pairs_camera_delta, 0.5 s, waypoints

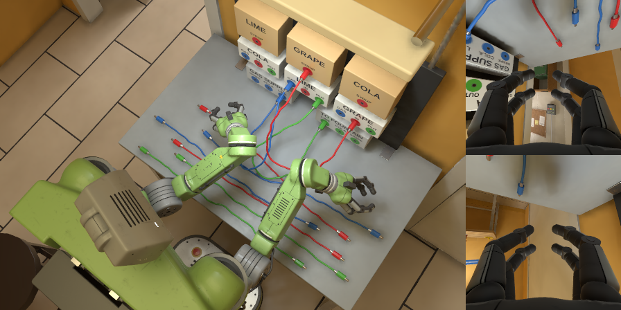R 404 134 1420, 82 33 47, 18 -92 34, 28, tips 19 -22 146, 18 22 147, -18 22 147, -18 -22 146. L -22 -138 1531, -19 -45 87, -94 34 -4, 27, tips 18 22 146, 18 -22 147, -18 -22 146, -18 22 146. Base. Camera 1571, -9 -36 -93

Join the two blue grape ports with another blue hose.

R: position x=+54 y=+95 z=+42 rotation rx=+4.1 ry=+3.2 rz=+24.1 grip=-1 thumb thumb_x=+0 thumb_y=+0 thumb_z=+0 index index_x=+0 index_y=-1 index_z=+0 middle middle_x=+0 middle_y=+0 middle_z=+0 ring ring_x=+0 ring_y=+1 ring_z=+0 | L: position x=-81 y=+34 z=+114 rotation rx=-7.2 ry=-5.0 rz=-20.9 grip=-1 thumb thumb_x=+0 thumb_y=+0 thumb_z=+0 index index_x=+0 index_y=+0 index_z=+0 middle middle_x=+0 middle_y=+0 middle_z=+0 ring ring_x=+0 ring_y=+0 ring_z=+0 | base forward=+0 left=+0 turn_left=+0.0
